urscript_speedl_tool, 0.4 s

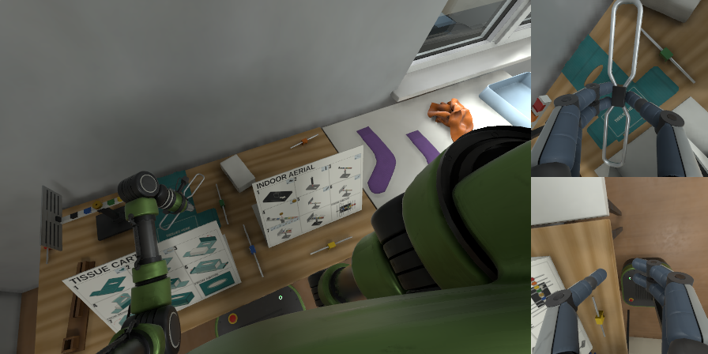R 455 874 228, -5 99 11, 36 12 -92, 36, tips 0 -27 145, 12 26 147, -12 26 146. L -294 784 358, -10 90 43, 85 30 -44, 14, tips 0 15 145, 12 -16 146, -12 -16 146. Base. Camera 1708, 0 86 50, 100 0 0

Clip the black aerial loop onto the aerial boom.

speedl(in_tool([0.000, 0.000, 0.000, 0.00, 0.00, 0.00]), a=5) # right
rq_move(183) # right
set_thumb([0.000, 0.000, 0.000]) # right
set_index([0.000, 0.000, 0.000]) # right
set_middle([0.000, 0.000, 0.000]) # right
speedl(in_tool([-0.120, -0.196, -0.031, 0.31, -0.11, -0.54]), a=5) # left
rq_move(255) # left
set_thumb([0.000, 0.000, 0.000]) # left
set_index([0.000, 0.000, 0.000]) # left
set_middle([0.000, 0.000, 0.000]) # left
set_base([0.000, 0.000, 0.000])
